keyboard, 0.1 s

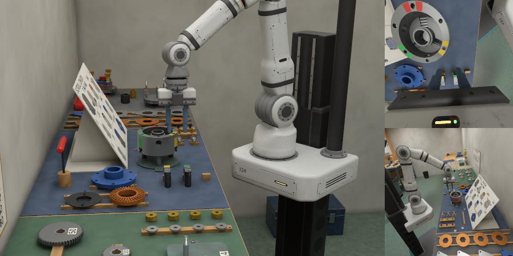R -43 474 1539, 1 100 -9, 99 0 10, 36. Base. Camera 611, 0 29 96, 100 -1 0

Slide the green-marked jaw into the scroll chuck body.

> d6 f12 s14
